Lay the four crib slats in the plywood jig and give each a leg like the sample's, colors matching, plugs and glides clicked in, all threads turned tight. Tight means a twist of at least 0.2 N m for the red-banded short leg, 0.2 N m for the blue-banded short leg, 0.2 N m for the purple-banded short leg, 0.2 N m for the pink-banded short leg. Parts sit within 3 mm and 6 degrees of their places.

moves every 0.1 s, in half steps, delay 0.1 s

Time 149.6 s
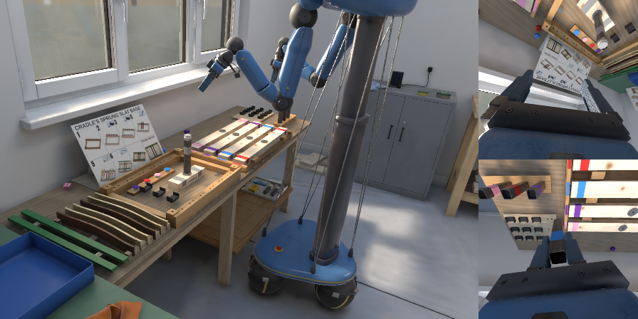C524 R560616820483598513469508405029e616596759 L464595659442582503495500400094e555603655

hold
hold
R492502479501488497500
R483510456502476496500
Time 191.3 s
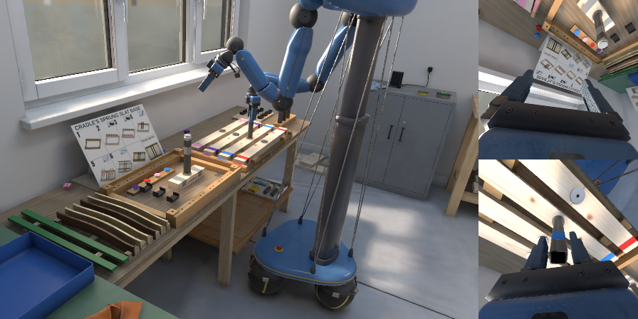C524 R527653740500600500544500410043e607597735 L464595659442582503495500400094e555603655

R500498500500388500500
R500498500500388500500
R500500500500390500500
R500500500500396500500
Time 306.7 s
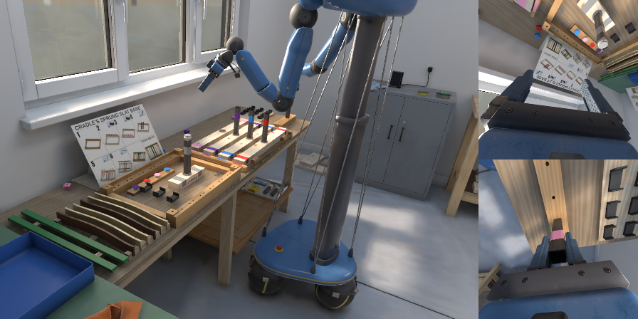C524 R596659862500600500411500546030e621582788 L464595659442582503495500400094e555603655

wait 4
R500502500
hold
hold
R500490500
R500478500
R501468502
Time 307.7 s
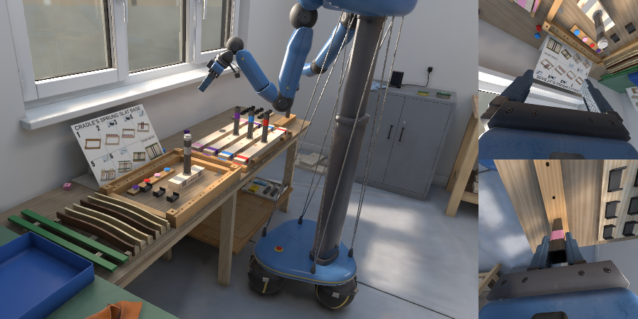C524 R596658862500600500411500546029e621582788 L464595659442582503495500400094e555603655

R497460499
R483450491501490502500
R465442481502478503500
R446432472505464504500
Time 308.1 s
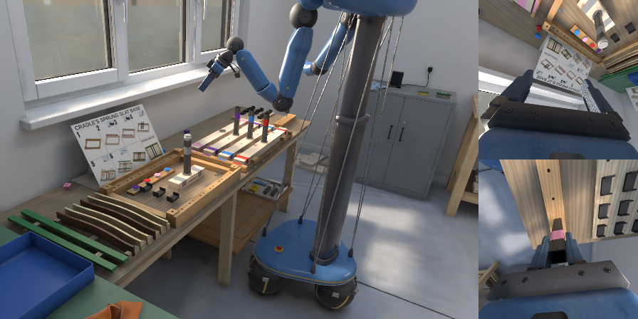C524 R593648861499600501409499541029e621584786 L464595659442582503495500400094e555603655

R427424464506454506500
R420422459506450506500
R417424459508446505500
R414426458509444504500
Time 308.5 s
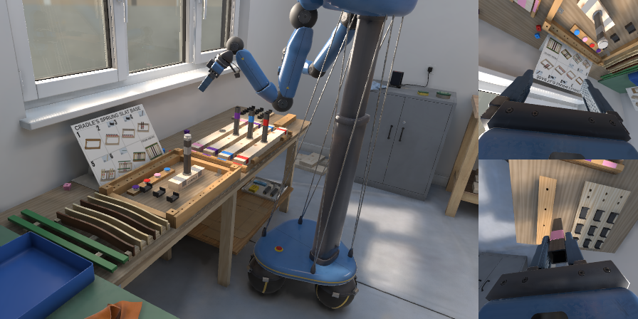C524 R578632853494600504400494507029e617587780 L464595659442582503495500400094e555603655

R414428458509446504500
R414430458509446504500
R412430457512444505500
R412432457512444505500
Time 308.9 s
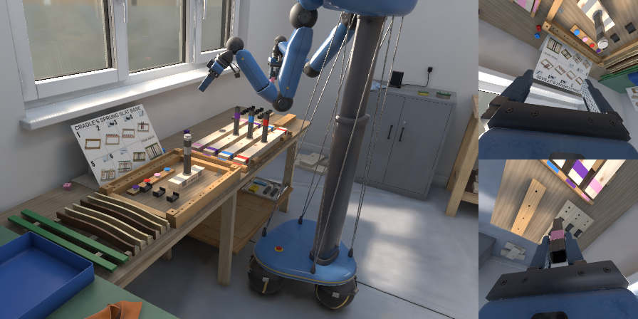C524 R561618845489599508405492470029e609586778 L464595659442582503495500400094e555603655

R412434457513444502500
R410434458514442501500
R412436457514444501500
R419440462514450501500
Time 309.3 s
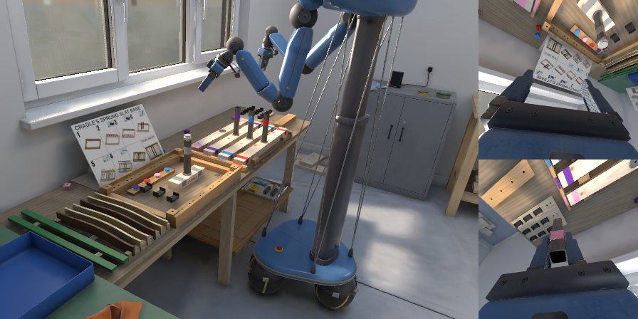C524 R538601834483598513431497427029e599582776 L464595659442582503495500400094e555603655

R429448467513456502500
R448462475510468501500
R467476484507480500500
R486488492503490501500
